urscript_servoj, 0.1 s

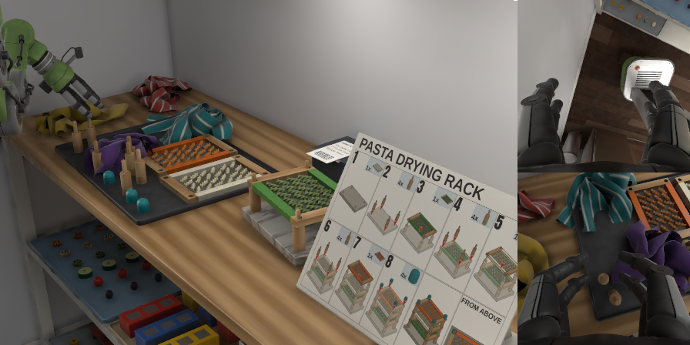R joints -44 37 35 33 102 118 -56, 618 115 116, 50 -37 -79, -59 -80 0, 42, tips 18 -29 146, 18 29 147, -18 29 147, -18 -29 147. L joints 55 -50 89 80 105 165 140, 246 438 68, 0 0 -100, 0 -100 0, 126, tips 18 74 147, 18 -74 147, -18 -74 147, -18 74 147. Torso joints 699. Base. Camera -744 -1438 803, 73 55 -41, 58 -81 -5
servoj([-0.7749, 0.6422, 0.6086, 0.5805, 1.7857, 2.0640, -0.9798]) # right
rq_move(170) # right
set_thumb([0.018, -0.029, 0.146]) # right
set_index([0.018, 0.029, 0.147]) # right
set_middle([-0.018, 0.029, 0.147]) # right
set_ring([-0.018, -0.029, 0.147]) # right
servoj([0.9671, -0.8722, 1.5447, 1.3899, 1.8360, 2.8714, 2.4396]) # left
rq_move(0) # left
set_thumb([0.018, 0.074, 0.147]) # left
set_index([0.018, -0.074, 0.147]) # left
set_middle([-0.018, -0.074, 0.147]) # left
set_ring([-0.018, 0.074, 0.147]) # left
set_torso([0.699])
set_base([0.000, 0.000, 0.0000])

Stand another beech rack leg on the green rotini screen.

servoj([-0.7772, 0.6449, 0.5492, 0.5854, 1.8196, 2.0068, -0.9161]) # right
rq_move(189) # right
set_thumb([0.018, -0.024, 0.146]) # right
set_index([0.018, 0.024, 0.147]) # right
set_middle([-0.018, 0.023, 0.147]) # right
set_ring([-0.018, -0.024, 0.147]) # right
set_base([0.000, 0.000, 0.0001])
